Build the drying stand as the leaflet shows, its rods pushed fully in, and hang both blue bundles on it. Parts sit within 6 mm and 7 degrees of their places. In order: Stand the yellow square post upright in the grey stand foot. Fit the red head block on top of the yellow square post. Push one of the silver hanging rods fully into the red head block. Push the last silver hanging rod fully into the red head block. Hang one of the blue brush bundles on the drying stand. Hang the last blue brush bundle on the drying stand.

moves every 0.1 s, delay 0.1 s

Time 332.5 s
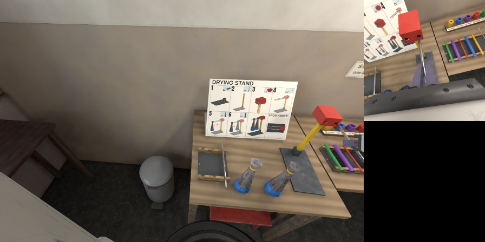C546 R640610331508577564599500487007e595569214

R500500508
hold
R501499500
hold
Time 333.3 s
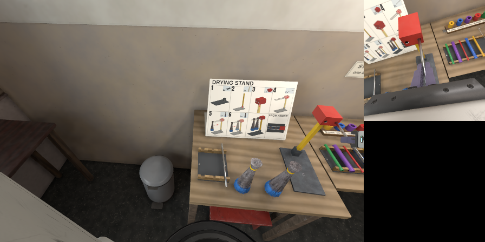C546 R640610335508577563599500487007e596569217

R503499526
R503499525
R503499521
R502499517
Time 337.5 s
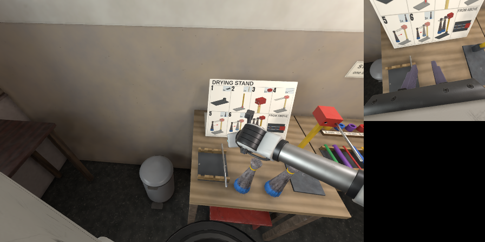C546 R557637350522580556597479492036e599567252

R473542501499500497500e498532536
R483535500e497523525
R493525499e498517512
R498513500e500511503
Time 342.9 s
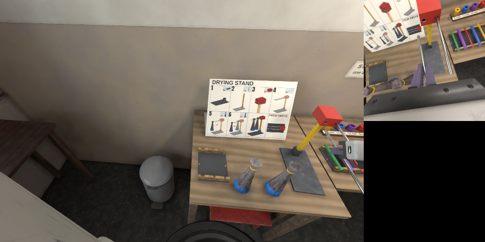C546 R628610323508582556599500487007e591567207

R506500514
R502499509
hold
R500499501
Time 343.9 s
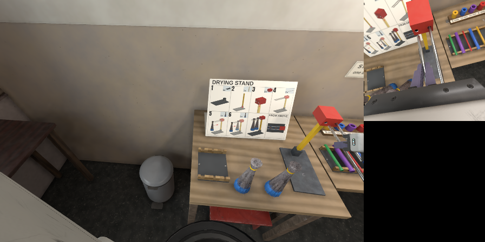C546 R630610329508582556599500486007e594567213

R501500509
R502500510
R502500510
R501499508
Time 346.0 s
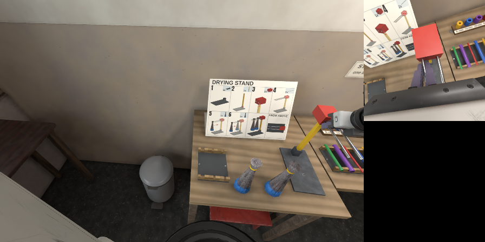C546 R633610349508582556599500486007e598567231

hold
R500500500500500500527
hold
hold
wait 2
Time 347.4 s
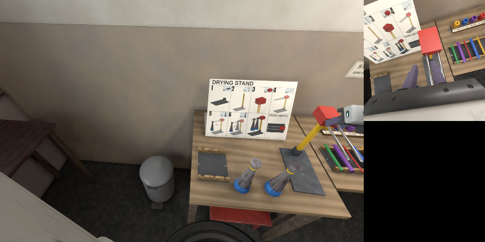C546 R627598340508585552599500486034e595557222

R457501466489500502500
R455508467488500502500
R455514468487500502500
R459519471488499502500
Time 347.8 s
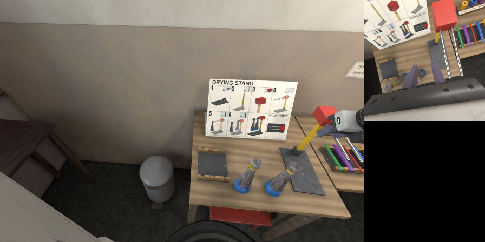C546 R609599326506592538599500486034e590549214

R465525476490500502500e497501492
R476526483492500502500e503513496
R488524492495500502500e505514500
R496517497e503507502
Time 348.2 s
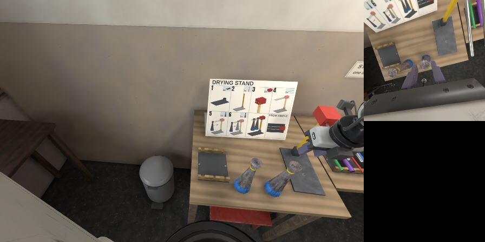C546 R597609317504596526599500486034e590551212

R499509500e502503501
Re501502501
hold
hold
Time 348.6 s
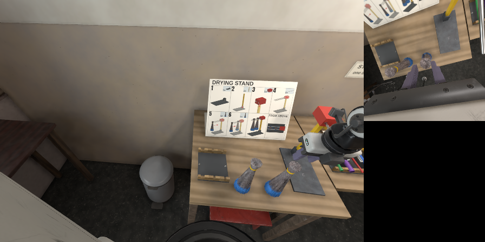C546 R596612317503597525599501486034e590553212

hold
hold
R500506500500500500530
R500512500
R500516500
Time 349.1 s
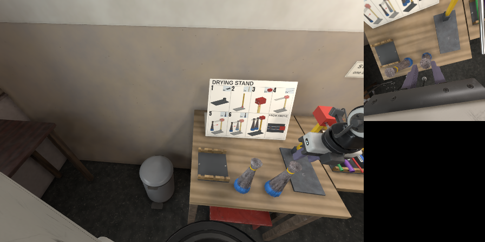C546 R596614317503597525599501486034e591553212

R500515500
R500515500
R500515499
R500515500
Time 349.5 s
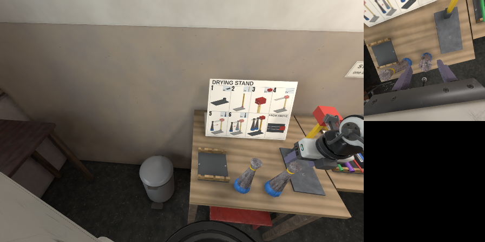C546 R596620317503597525599501486064e591556212

R499513500
R500509500
hold
hold
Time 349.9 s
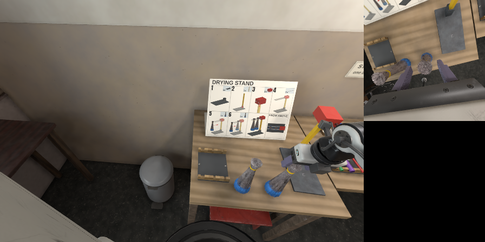C546 R596624317503597525599501486064e592558212

R500500500
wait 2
R500500500499500500460
R500500500499500500460
R500500500500500500460
R500500500500500500460
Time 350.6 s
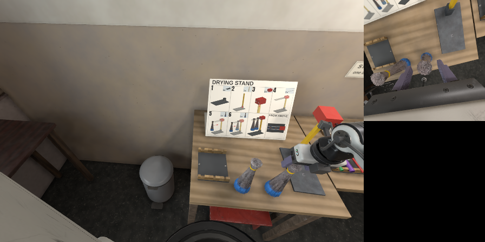C546 R596625317503597524599500486050e592558213

R500500500500500500460
R500500500500500500490
R500493499500500500490
R501481498500500499490
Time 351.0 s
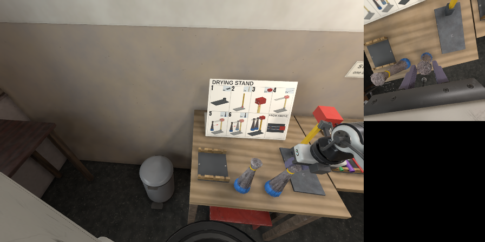C546 R596625317503597525599501486041e592557213

R508470491
R519466479
R531470469
R539475467501500500500
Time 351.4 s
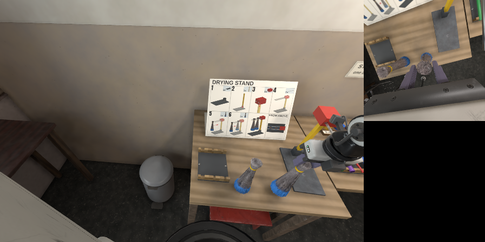C546 R600615313503597524599500486041e589554209

R544480470
R548483475
R548486485500500500500
R544490499
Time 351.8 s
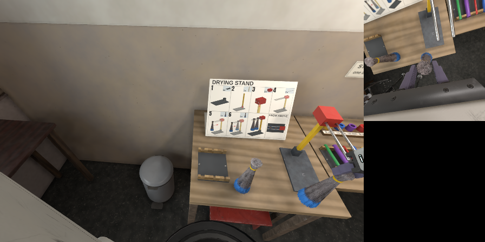C546 R620605299503597525599501487041e586555202

R534494511
R519497519
R507498517
R501499510
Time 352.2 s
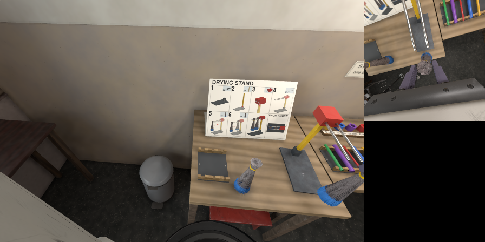C546 R631603303502597525599501487041e589555208

hold
hold
hold
R500498507
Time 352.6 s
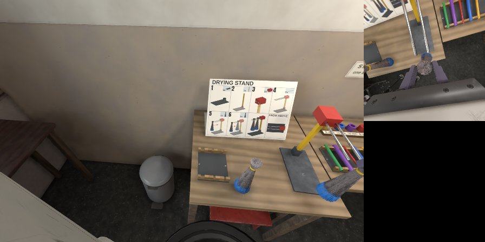C546 R632603305503597525599501487041e590555210

R501498515501500500500
R502499519
R503499518
R503498519
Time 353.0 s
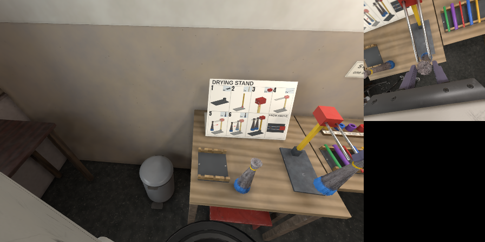C546 R633603312503597526599501486041e592555216

R503498522
R503498527
R504498530
R504498533
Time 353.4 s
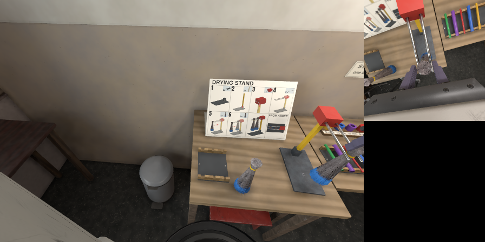C546 R634603321503597525599501487041e594555223

R505498533
R505498533
R505498531
R503500525
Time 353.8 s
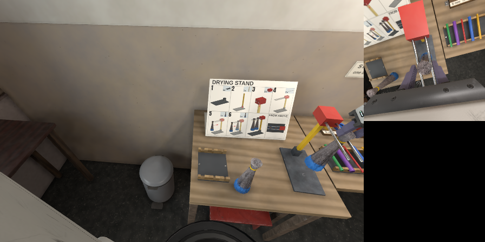C546 R636603336503597525599501487041e597555240

R502502517
R501506508
R501508503
R500506500
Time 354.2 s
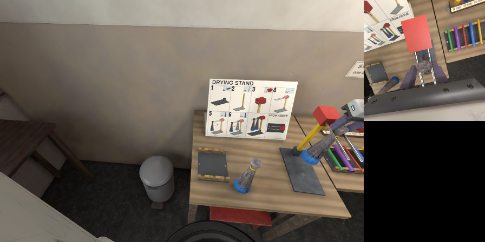C546 R637605341503597526599500486041e598557244

hold
hold
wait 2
R500500500500499500523
hold
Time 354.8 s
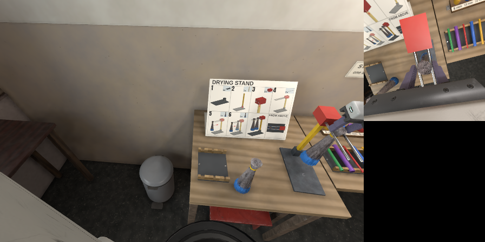C546 R637606341503597526599500487041e598557244

R500499500500500500500
hold
hold
hold
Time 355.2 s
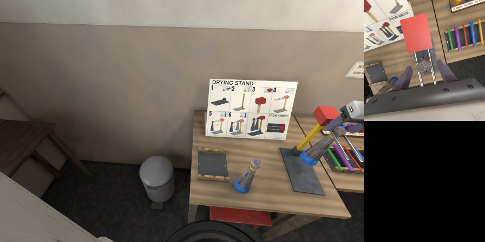C546 R637606341503597526599500487064e598557245

R500498500
R499486500
R497472500
R487467497
R474471493
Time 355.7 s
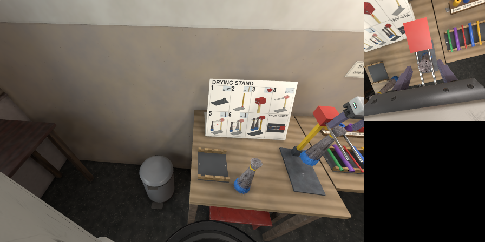C546 R636598341503597526599500487064e596553244

R459481489
R449489486
R444498484
R443504483e496500472
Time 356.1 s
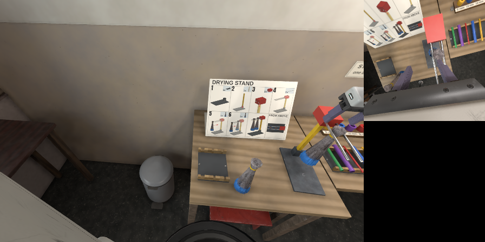C546 R619591336504597526599500487064e594547233

R443509483e500511476
R444512484
R445514484
R445516484499500501500
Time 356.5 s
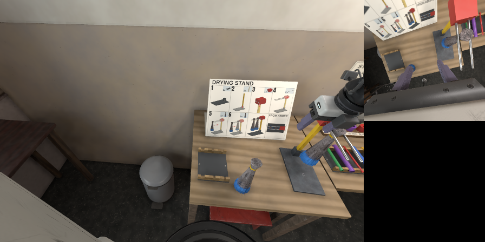C546 R596595329504597526599500487064e593549224

R446519484
R448522484
R453524486
R461524488
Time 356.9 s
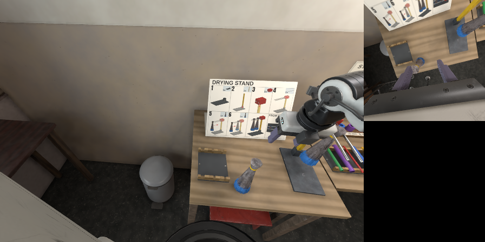C546 R574603323504597525599500487064e591548220

R476523492
R489520497
R496513500
R499505500
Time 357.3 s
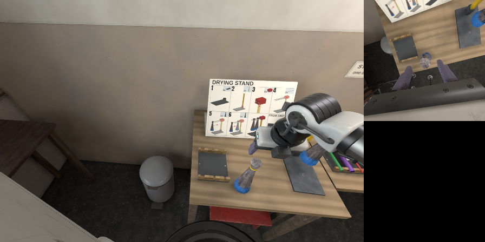C546 R565612320503597525599500487064e592549220

hold
hold
R500500500
R500502500
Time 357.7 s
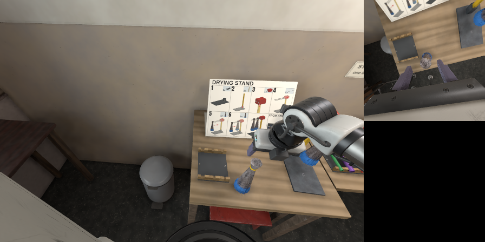C546 R565612320503597525599500487064e592549220

R500510500
R500519500
R500523500
R500523500
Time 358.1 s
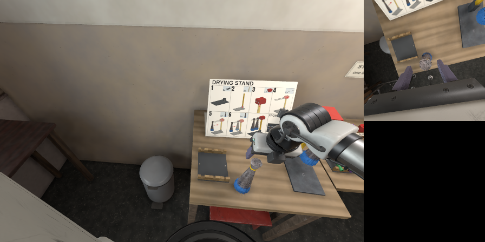C546 R565618320503597525599500487064e593552220

R500519500
R499514500
R500507500
R500503500
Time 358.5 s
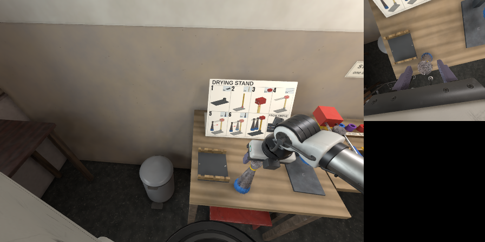C546 R565625320503597525599500487064e594554221

hold
R500500500
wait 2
R500500500500500500460
R500500500500500500460
R500500500500500500460
hold
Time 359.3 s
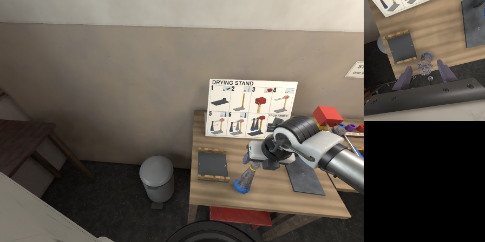C546 R565625320503597525599500487054e594554221

R500500500500500500460
R500500500500500500460
R500500500500500499490
R500500500499500499490
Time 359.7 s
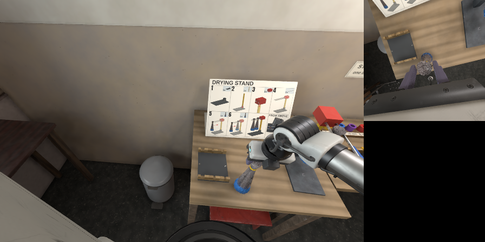C546 R565625320503597525599500487042e594554221

R501494500499500500490
R502484499500500500500
R509475494
R521472486
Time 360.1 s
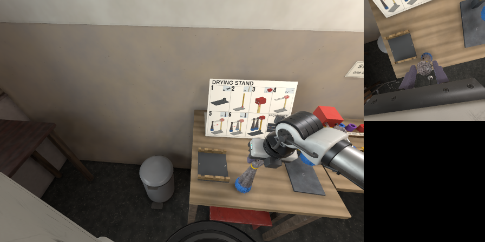C546 R566619319503597525599500487042e593552219

R534475480
R542480477
R546485477
R547487477
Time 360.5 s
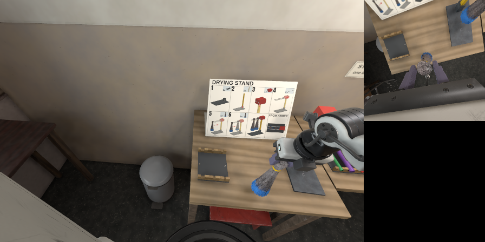C546 R582611310503597525599500487042e588553206

R548489478
R549490479
R550492482
R550493484
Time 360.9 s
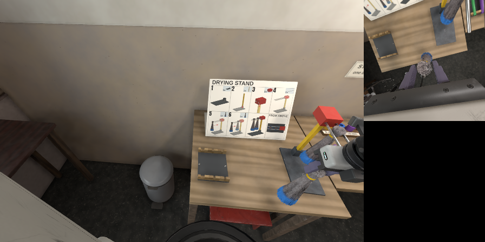C546 R602607302503597525599501487042e585557199

R551494487
R552494491
R549495499
R543496509
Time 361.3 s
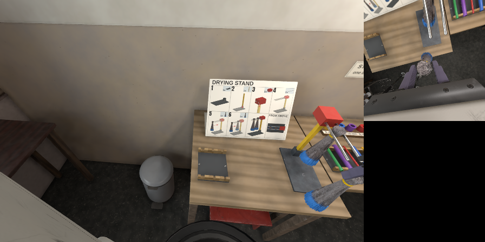C546 R623605298502597525599501487042e587559201

R531497516
R517498520
R506498516
R501498509
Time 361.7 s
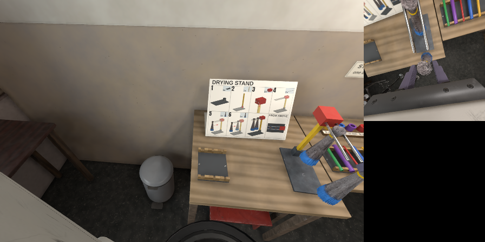C546 R632605304503597525599501487042e591559209

hold
hold
hold
R499499508501500500500
R499498515
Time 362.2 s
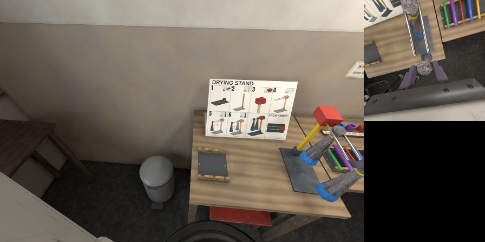C546 R632605306503597525599500487042e592559211

R500498518
R501498518
R503498518
R503498520
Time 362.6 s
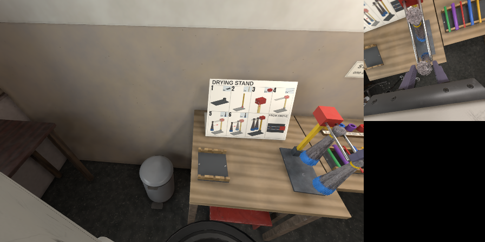C546 R632604313503597525599501487042e594559218

R504498523
R503499524
R502503517
R501506509
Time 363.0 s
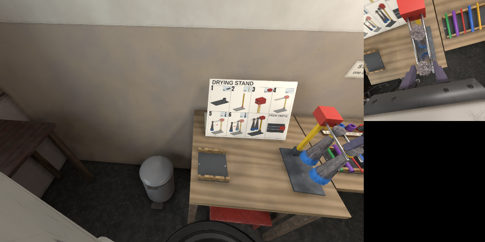C546 R634604322503597525599501487042e596559226

R501508502
R500508500
R500506499
hold
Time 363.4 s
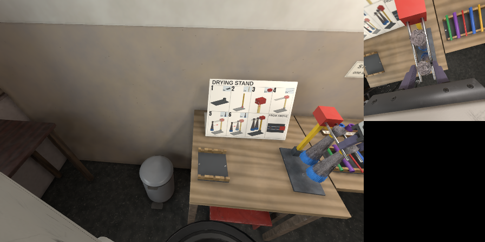C546 R634608324503597525599500487042e596560226

hold
R500501500500500500538
hold
hold
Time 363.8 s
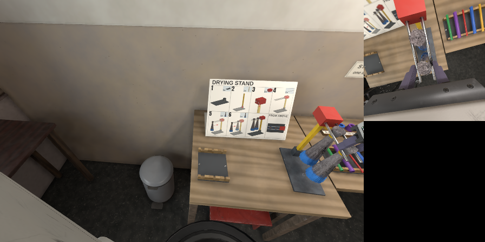C546 R634608324503597525599500487042e597560226

hold
hold
hold
hold
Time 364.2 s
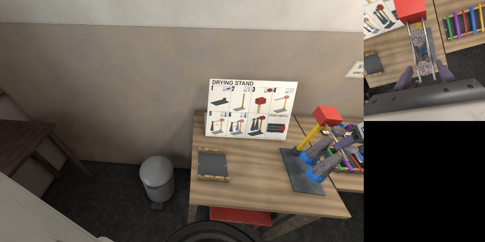C546 R634608324503597525599500487067e597560226

hold
R500498500
R500486500
R499472497
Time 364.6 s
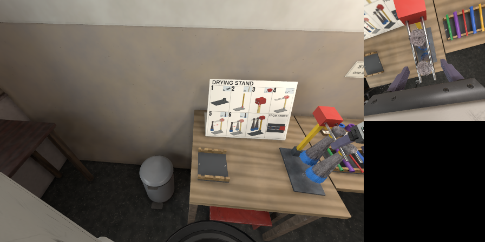C546 R634607324503597525599500487080e596559226

R497464485
R496465472
R495469464
R495474463
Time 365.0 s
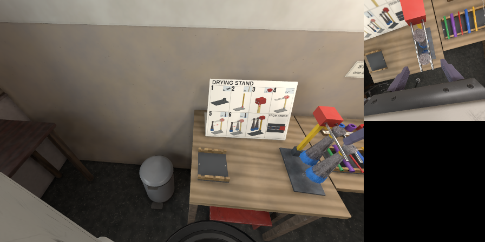C546 R633594316503597526599500487080e593553219

R496480469
R497486477
R498493487
R499497495
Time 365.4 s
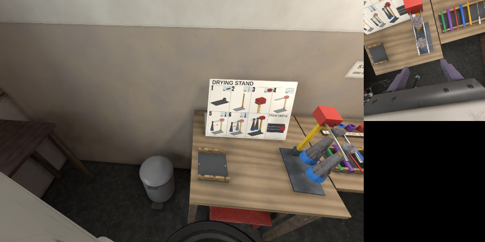C546 R631586304503597526599500487080e589551211

hold
hold
hold
hold
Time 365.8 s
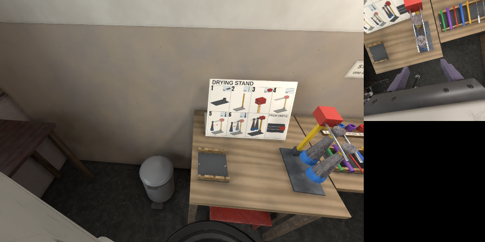C546 R631586304503597526599500487080e589551211

hold
hold
hold
hold
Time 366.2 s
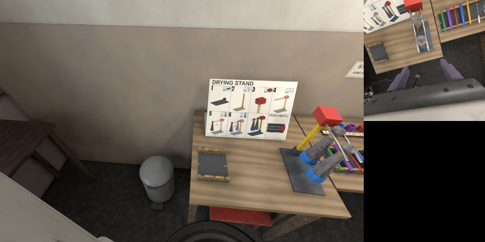C546 R631586304503597525599500487080e589551211

hold
hold
hold
hold
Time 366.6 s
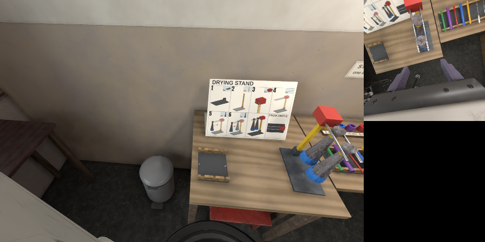C546 R631586304503597525599500487080e589551211

done
